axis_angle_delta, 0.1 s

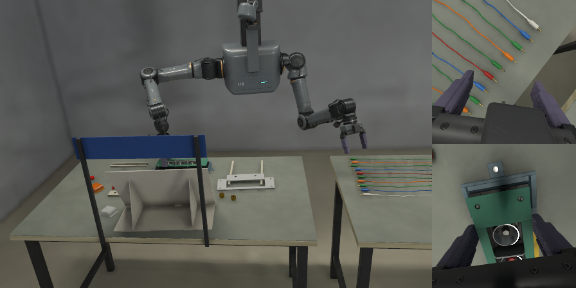R 338 -512 56, 0 0 -100, -99 13 0, 85. L 553 435 150, 39 15 -91, 34 -94 0, 94. Base. Camera 2205 -208 958, -91 -1 -40, 2 100 -7

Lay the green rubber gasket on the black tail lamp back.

right position: 0.0 0.0 -0.4; gripper: 7.6
left position: 0.0 0.0 0.0
